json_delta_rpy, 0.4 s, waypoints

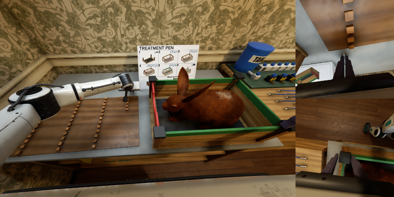R 288 -586 978, 1 0 -100, 1 100 0, 51. L 671 86 817, 57 0 -82, 0 100 0, 6. Base. Head -3 50. Camera 147 -4 1340, 64 -3 -76, -5 -100 0

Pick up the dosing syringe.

{"right": {"position": {"x": 2.2, "y": 1.7, "z": 20.0}, "rotation": {"roll": 0.0, "pitch": 0.1, "yaw": 0.0}}, "left": {"position": {"x": -2.0, "y": 1.9, "z": 8.6}, "grip": 0.00}, "base": {"forward": -0.2, "left": 0.0, "turn_left": 0.0}, "head": {"pan": 0.1, "tilt": -0.1}}
